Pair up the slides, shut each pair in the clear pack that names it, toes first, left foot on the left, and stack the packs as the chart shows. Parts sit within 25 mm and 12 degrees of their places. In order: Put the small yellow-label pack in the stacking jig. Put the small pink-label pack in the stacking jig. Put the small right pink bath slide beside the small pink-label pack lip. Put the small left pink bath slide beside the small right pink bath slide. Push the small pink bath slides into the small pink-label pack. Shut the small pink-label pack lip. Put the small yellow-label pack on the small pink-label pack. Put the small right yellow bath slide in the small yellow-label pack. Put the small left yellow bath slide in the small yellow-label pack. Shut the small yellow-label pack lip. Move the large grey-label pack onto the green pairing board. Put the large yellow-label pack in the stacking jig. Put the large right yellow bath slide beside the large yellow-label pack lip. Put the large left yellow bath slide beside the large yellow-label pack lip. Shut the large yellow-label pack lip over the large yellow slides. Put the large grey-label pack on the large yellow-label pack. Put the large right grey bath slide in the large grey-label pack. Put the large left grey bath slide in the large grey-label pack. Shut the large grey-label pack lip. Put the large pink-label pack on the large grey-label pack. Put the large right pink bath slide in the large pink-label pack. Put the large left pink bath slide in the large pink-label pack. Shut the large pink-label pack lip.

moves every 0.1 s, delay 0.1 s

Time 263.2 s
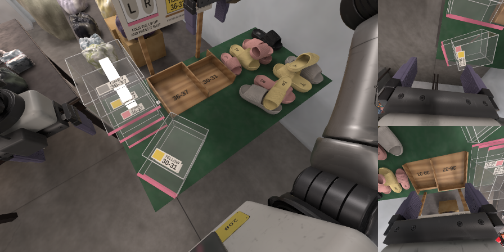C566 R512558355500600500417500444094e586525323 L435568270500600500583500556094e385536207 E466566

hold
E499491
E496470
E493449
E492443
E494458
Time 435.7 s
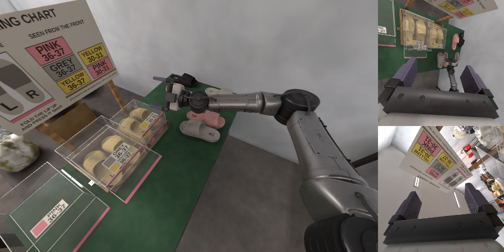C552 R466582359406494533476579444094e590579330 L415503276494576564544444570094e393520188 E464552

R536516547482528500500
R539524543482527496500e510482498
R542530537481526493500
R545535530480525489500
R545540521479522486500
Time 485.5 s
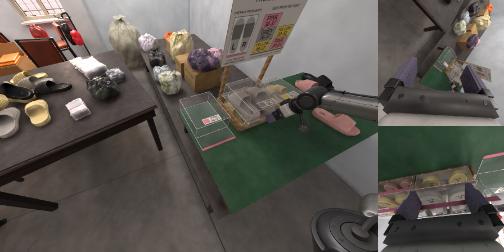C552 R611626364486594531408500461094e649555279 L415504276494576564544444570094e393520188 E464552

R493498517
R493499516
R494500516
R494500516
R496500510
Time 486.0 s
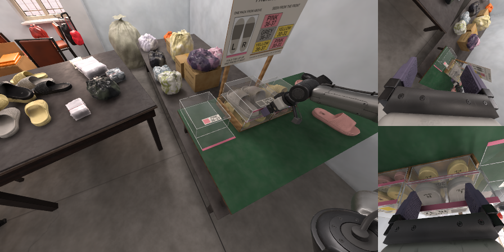C552 R607625373486594531408499461094e646560287 L415504276494576564544444570094e393520188 E464552

hold
hold
R501498495
R503495490
R508490481500500499500
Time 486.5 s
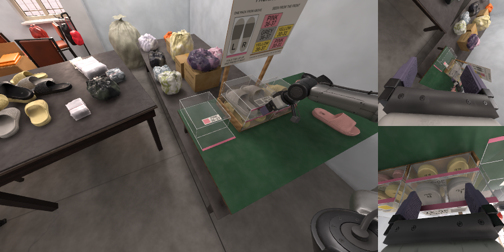C552 R607624372486594531408500461094e646559285 L415504276494576564545444570094e393520188 E464552

R510486475501500499481
R503484476501498499500
R491483484500496498460
R472484498500493497460e498507507
R456486509501491496460
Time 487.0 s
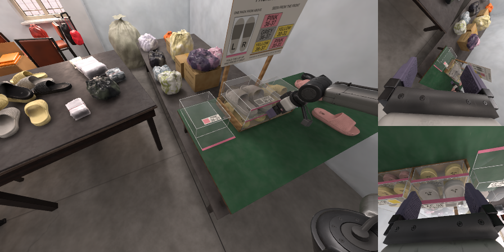C552 R607616362488594532410503457091e649552277 L415504276494576564544444570094e393520188 E464552

R447489512502490497460
R446492509502490498460
R445496506502491499466
R445501503502493501500
R445508500503496503500
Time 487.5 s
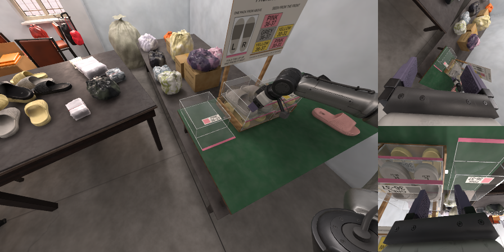C552 R575612367485593533419508441047e640566295 L415504276494576564544444570094e393520188 E464552

R451516498505500506500
R472530496506508508500
R495541496505515510500
R509541498504515508500
R513535502503511504500
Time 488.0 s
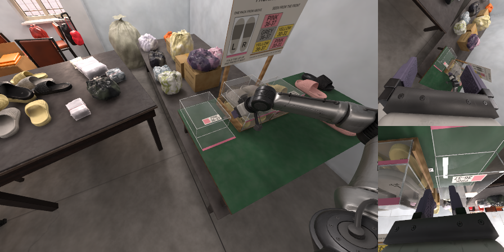C552 R563628366480587544410502456034e637571299 L415504276494576564544444570094e393520188 E464552

R508524504501506502500
R502515504
R500507502
hold
hold
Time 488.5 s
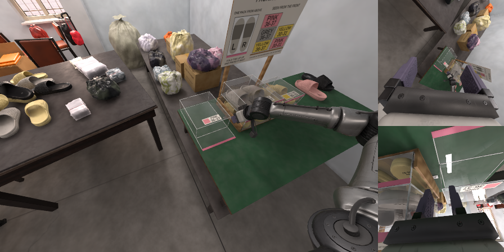C552 R565636367481587546408501460034e637572300 L415504276494576564544444570094e393520188 E464552

hold
R499504502
R498510505
R497518508500501500500
R497524510
R496525510
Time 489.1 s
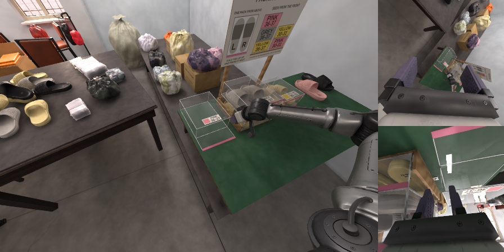C552 R564642370481587546408501461034e634577303 L415504276494576564544444570094e393520188 E464552

R496522510
R495520510
R496518510
R496518510
R496517509
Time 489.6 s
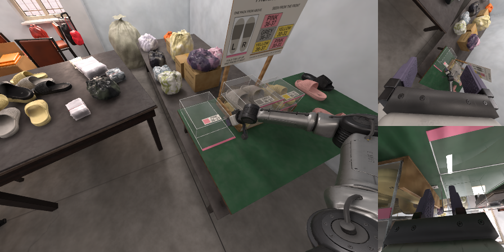C552 R562652375481587546408501461034e630583306 L415504276494576564544444570094e393520188 E464552

R497510505
R500503502
R501500500
R500500500500500500466
hold
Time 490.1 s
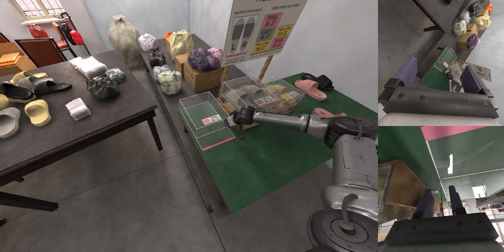C552 R561657378481587546408501461034e628587307 L415504276494576564544444570094e393520188 E464552

hold
hold
hold
hold
hold
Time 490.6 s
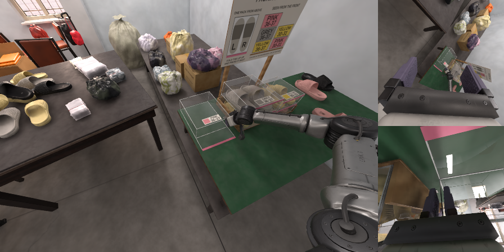C552 R561657378481587546408501461006e628587307 L415504276494576564544444570094e393520188 E464552

hold
hold
hold
R501485499
R501470499500499500500
R499458499
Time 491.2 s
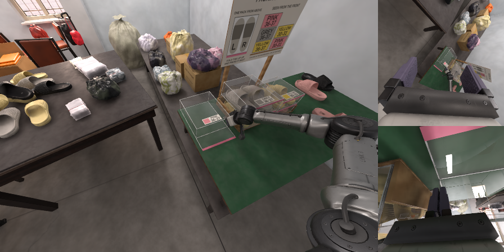C552 R561655377481587546408501461002e629586307 L415504276494576564545444570094e393520188 E464552

R496452497
R489450490
R484450481
R491449477
R503449478
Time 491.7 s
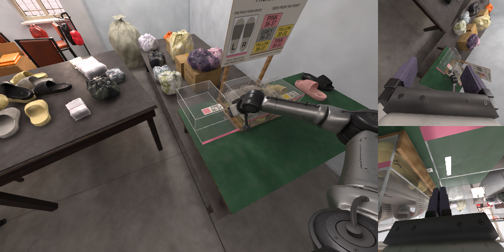C552 R556626371481587546408501460002e633576304 L415504276494576564545444570094e393520188 E464552

R523454485
R540461492
R550469500e525472465
R555476506e520475466
R557482510e516479469
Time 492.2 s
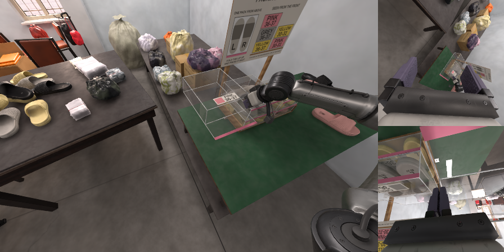C552 R574605366480587546409500460002e645561288 L415504276494576564545444570094e393520188 E464552

R558486511
R558487513501502500500
R559490514
R559493515
R558497515
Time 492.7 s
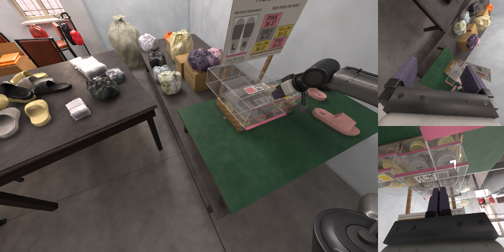C552 R603599372481587546408500461002e649554278 L415504276494576564544444570094e393520188 E464552

R556500516
R552502515
R539502511
R524502507
R511501503
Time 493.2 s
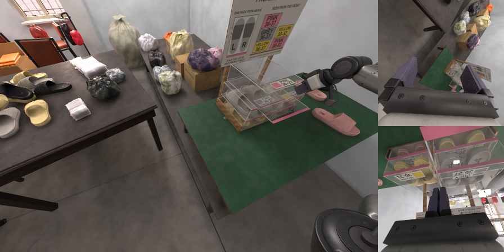C552 R632599380481587546408500461002e650556277 L415504276494576564544444570094e393520188 E464552

R503500501
hold
hold
R497509504500499502500
R496518508
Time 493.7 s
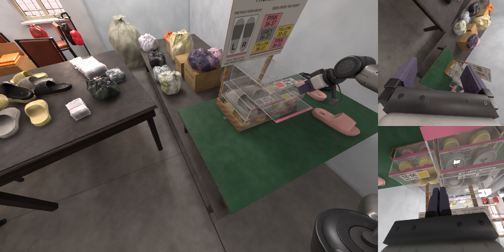C552 R634599380481587546408501461002e650556277 L415504276494576564544444570094e393520188 E464552

R496520508
R498518505
R499514502
R500511500500500500522
R500506500
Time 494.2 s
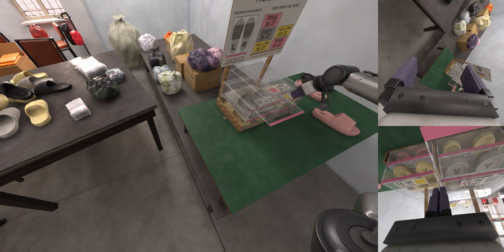C552 R633609383480587546408500460002e649559281 L415504276494576564544444570094e393520188 E464552

R499502500
hold
hold
hold
hold
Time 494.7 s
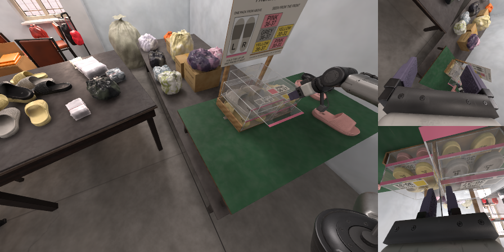C552 R633610383480587546408500460024e649559281 L415504276494576564545444570094e393520188 E464552

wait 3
R503488494
R506476487
R508472484500501500500
R507473484
R508476481
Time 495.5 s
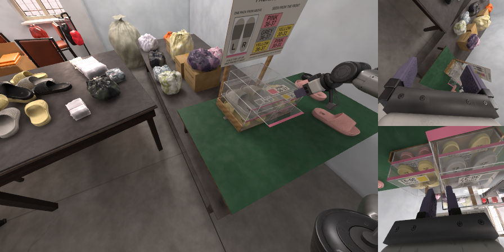C552 R635602379480586546408500461024e650556276 L415504276494576564544444570094e393520188 E464552

R509480478e507493477
R509487480e506496480
R507493485500500500500
R503497493
R501499498
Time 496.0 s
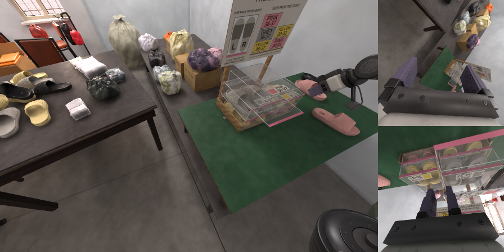C552 R639592368480586546408500461024e654552265 L415504276494576564544444570094e393520188 E464552

hold
hold
B499498498
B498492491
B496482481
B494472471
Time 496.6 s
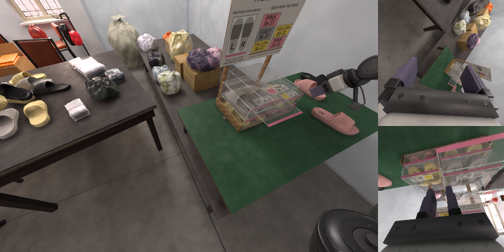C552 R639593368480586546408499461024e654552265 L415503276494576564545444570094e394520188 E464552

B493463463
B492455455
B492448448
B494442442
B497437438
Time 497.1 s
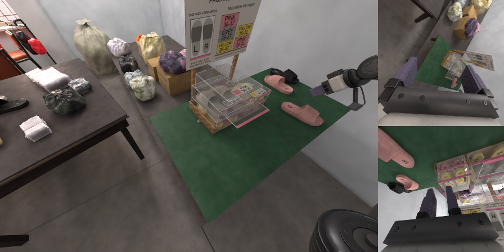C552 R639593368480586546408500461024e658552264 L415504276494576564545444570094e396520193 E464552

B499434435
B502433434
B506434435
B509436437
B511440439
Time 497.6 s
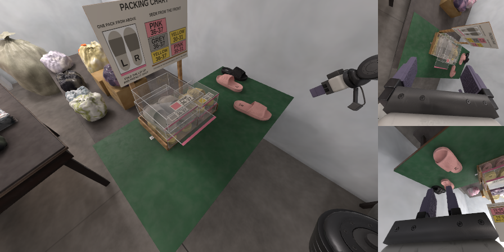C552 R639592368480586546408500461024e657552264 L415504276494576564544444570094e395520194 E464552

B513446444
B513453451
B513461458
B512470467
B509478476
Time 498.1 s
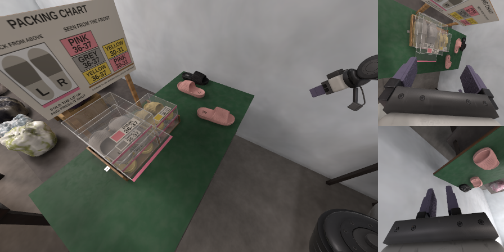C552 R639592368480586546408500461024e655552265 L415504276494576564544444570094e394520191 E464552

B505487485
B502495494
hold
hold
hold
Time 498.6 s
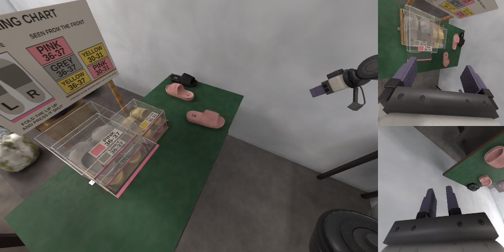C552 R639592368480586546408500461024e654552265 L415504276494576564544444570094e393520188 E464552

hold
R494501506498498500518
R485505512496496500540
R474509522494494500540
R465513530492491500540
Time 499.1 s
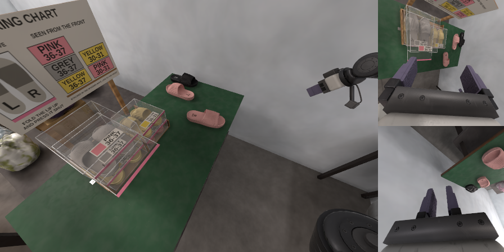C552 R635594372478588542410498457024e651554273 L415504276494576564544444570094e393520188 E464552

R459521530491490499540
R456527527491490499540
R454531522491490499540
R453533519492490499540
R451531517493490498534
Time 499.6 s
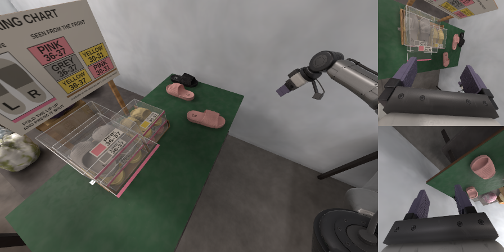C552 R612607386473594521419490442065e639568298 L415504276494576564544444570094e393520188 E464552

R450529514493490497500
R448527512493489497500
R447524511494489497500
R445521510495489496500
R444518508495489495500e458514526
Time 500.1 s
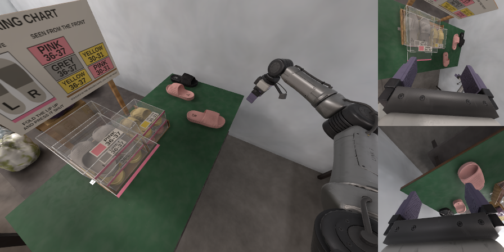C552 R583622393476597504432486428094e619583316 L415504276494576564544444570094e393520188 E464552

R443515506496489494500
R443512506497489494500
R442510504497488494500
R441507502498488493500
R441503501499488492500
